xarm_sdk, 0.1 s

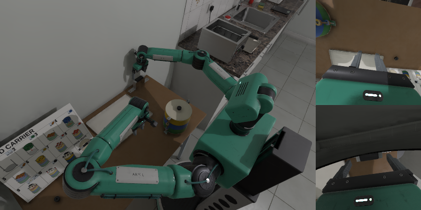R 802 -197 117, 15 1 -99, 0 -100 -1, 110. L 446 178 184, 0 1 -100, 4 100 1, 41. Base. Camera 93 538 1034, 36 -52 -78, -76 -65 8
right.set_servo_cartesian([802.0, -197.5, 116.8, -179.6, -8.4, 0.1])
right.set_gripper_position(850)
left.set_servo_cartesian([445.7, 178.0, 183.9, 179.6, 0.1, 177.9])
left.set_gripper_position(314)
base.move(0.0, 0.0, 0.0)

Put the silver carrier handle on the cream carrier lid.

right.set_servo_cartesian([801.2, -198.2, 102.9, -179.7, -8.4, 0.1])
left.set_servo_cartesian([445.7, 178.2, 183.8, 179.6, 0.1, 177.9])
base.move(0.1, -0.1, 0.0)
